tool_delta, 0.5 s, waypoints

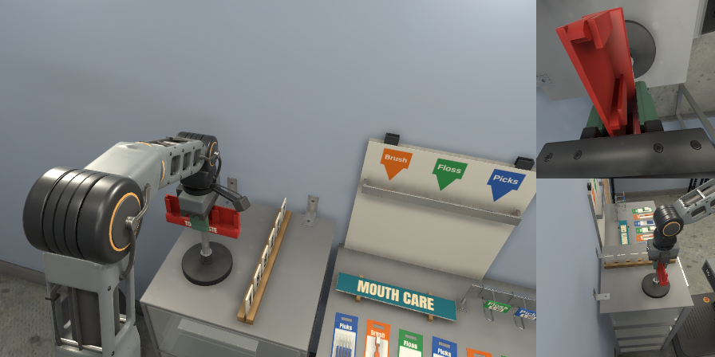R -121 646 621, 1 100 0, -28 0 -96, 26. Camera 805, 2 64 77, 100 -3 0

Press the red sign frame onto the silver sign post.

R500500497500500500518
